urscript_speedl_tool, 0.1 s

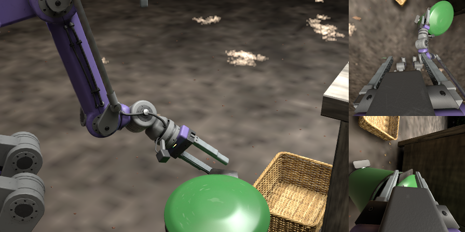R 111 783 1140, 82 58 -4, 54 -79 -29, 47. L -81 377 1256, 0 100 0, 25 0 -97, 80. Camera 1204, 0 49 87, 100 0 0

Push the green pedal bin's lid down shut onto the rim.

speedl(in_tool([0.004, -0.080, 0.057, 0.03, 0.00, -0.43]), a=5) # right
rq_move(105) # right
speedl(in_tool([0.000, 0.000, 0.000, 0.00, 0.00, 0.00]), a=5) # left
rq_move(0) # left
